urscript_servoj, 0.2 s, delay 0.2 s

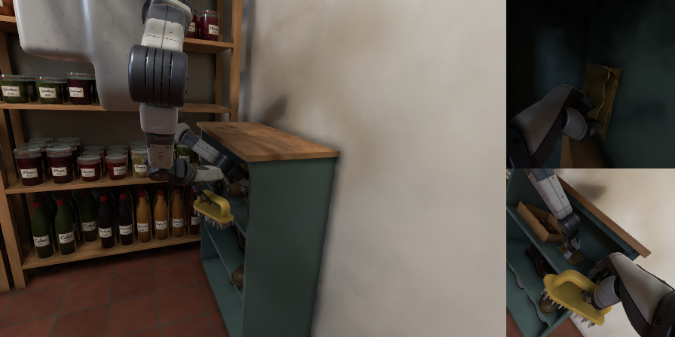R joints -21 63 -72 112 86 49 -56, 176 -140 667, 37 21 -90, 81 41 43, 17, tips 16 28 125, 21 60 125, 5 60 125, -12 59 121, -28 57 109. L joints 4 2 -41 60 121 42 -137, 407 87 547, 29 52 -80, -89 45 -3, 22, tips 16 -32 122, 21 -67 125, 4 -70 124, -12 -67 122, -27 -69 109. Torso joints 520. Camera -22 -865 982, 39 88 -29, 92 -39 6
servoj([-0.3667, 1.0964, -1.2501, 1.9632, 1.5083, 0.8490, -0.9734]) # right
rq_move(210) # right
set_thumb([0.016, 0.028, 0.125]) # right
set_index([0.021, 0.060, 0.125]) # right
set_middle([0.005, 0.060, 0.125]) # right
set_ring([-0.012, 0.059, 0.121]) # right
set_little([-0.028, 0.057, 0.109]) # right
servoj([0.0618, 0.0344, -0.7201, 1.0454, 2.1139, 0.7295, -2.3993]) # left
rq_move(197) # left
set_thumb([0.016, -0.032, 0.122]) # left
set_index([0.021, -0.067, 0.125]) # left
set_middle([0.004, -0.070, 0.124]) # left
set_ring([-0.012, -0.067, 0.122]) # left
set_little([-0.027, -0.069, 0.109]) # left
set_torso([0.520])

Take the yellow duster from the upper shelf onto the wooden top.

servoj([-0.3669, 1.0971, -1.2500, 1.9646, 1.5093, 0.8490, -0.9744]) # right
rq_move(251) # right
set_thumb([0.016, 0.035, 0.123]) # right
set_index([0.021, 0.055, 0.124]) # right
set_middle([0.005, 0.059, 0.125]) # right
set_ring([-0.012, 0.057, 0.121]) # right
servoj([0.0723, 0.0316, -0.7229, 1.0271, 2.1056, 0.7158, -2.3847]) # left
rq_move(223) # left
set_thumb([0.016, -0.036, 0.121]) # left
set_index([0.021, -0.062, 0.124]) # left
set_middle([0.004, -0.065, 0.124]) # left
set_ring([-0.012, -0.063, 0.122]) # left
set_little([-0.027, -0.064, 0.109]) # left
